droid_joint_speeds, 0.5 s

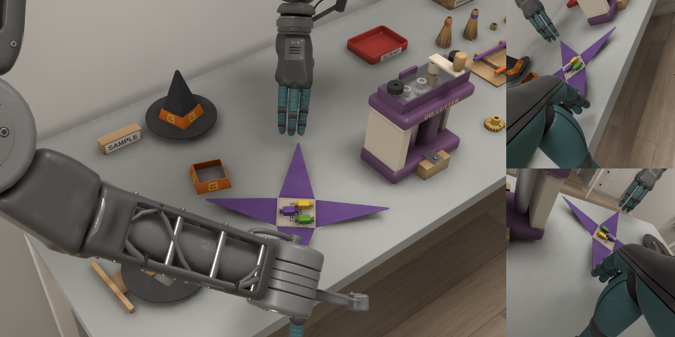R joints 15 38 -68 90 68 -70 -111, 215 -154 48, 5 -1 -100, -88 48 -5, 96, tips 15 -12 123, 21 106 124, 4 106 125, -13 107 122. L joints -45 28 -73 82 -89 -52 101, -177 60 45, -6 3 -100, -87 49 6, 96, tips 15 12 123, 21 -106 124, 4 -106 126, -13 -107 122. Torso joints 701. Base. Camera -629 335 826, 65 -31 -69, -43 -90 0

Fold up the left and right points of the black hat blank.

[-0.01, -0.03, -0.01, -0.08, 0.00, 0.03, -0.05, 0.00, 0.000, 0.000, 0.000, 0.000, 0.000, 0.000, 0.000, 0.000, 0.000, 0.000, 0.000, 0.000, 0.03, -0.04, 0.00, -0.08, -0.01, 0.02, 0.04, 0.00, 0.000, 0.000, 0.000, 0.000, 0.000, 0.000, 0.000, 0.000, 0.000, 0.000, 0.000, 0.000, 0.000, 0.000, 0.000, 0.000]
